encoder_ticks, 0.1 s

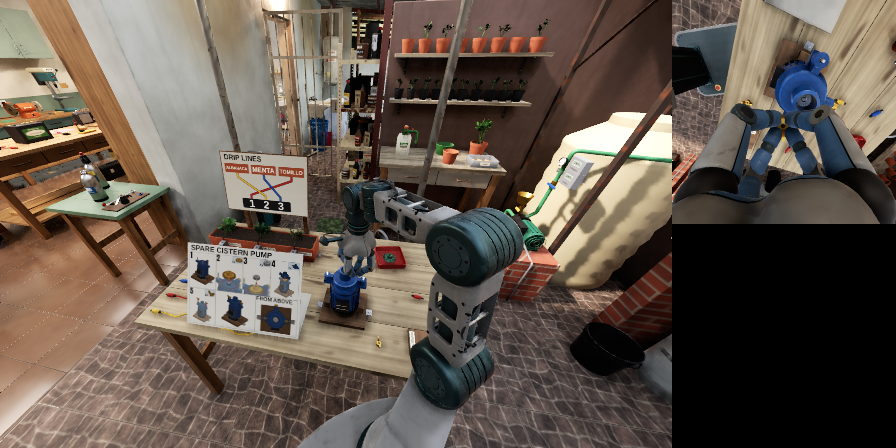R joints 61 -70 4 104 0 72 62, 473 -89 249, 0 0 -100, 61 -79 0, 10, tips 0 -16 157, 14 0 157, 0 14 157, -16 0 157. Torso joints 574. Base. Camera 22 133 783, 77 -27 -58, -33 -94 0
2739,1249,2092,3234,2046,2867,2751,10,0,-16,157,14,0,157,0,14,157,-16,0,157,574,0,0,2048

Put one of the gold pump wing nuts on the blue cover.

2683,1276,2125,3188,2045,2879,2883,0,0,-8,152,2,0,150,0,2,151,-4,0,150,574,0,0,2048
